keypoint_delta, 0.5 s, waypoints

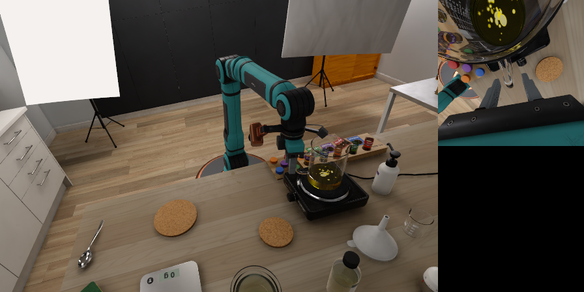R 177 539 596, 0 100 0, -2 0 -100, 45. Base. Camera 1603, -7 59 81, 99 12 0

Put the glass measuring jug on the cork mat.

R530508502500500501498500501 B500500500
